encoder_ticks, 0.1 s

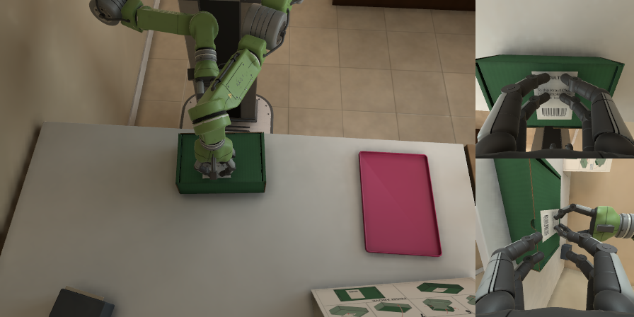R joints -72 -47 35 113 -38 -84 93, 368 9 992, 92 12 -37, 37 5 93, 37, tips 19 -27 147, 18 27 146, -18 27 147, -18 -27 147. L joints -21 -8 84 27 45 -127 160, 507 37 955, 2 0 -100, 7 -100 0, 16, tips 18 16 146, 18 -16 146, -18 -15 147, -18 16 146. Torso joints 765. Base. Camera 938 131 1932, -43 -3 -90, -6 100 -1
1234,1517,2443,3331,1619,1094,3109,37,19,-27,147,18,27,146,-18,27,147,-18,-27,147,1811,1953,2998,2356,2554,606,3866,16,18,16,146,18,-16,146,-18,-15,147,-18,16,146,765,0,0,2048

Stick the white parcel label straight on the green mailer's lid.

1265,1474,2443,3374,1617,1128,3082,37,19,-27,147,18,26,146,-18,27,147,-18,-26,146,1810,1940,3029,2343,2576,581,3883,15,18,17,147,18,-15,147,-18,-16,147,-18,16,146,764,0,0,2048
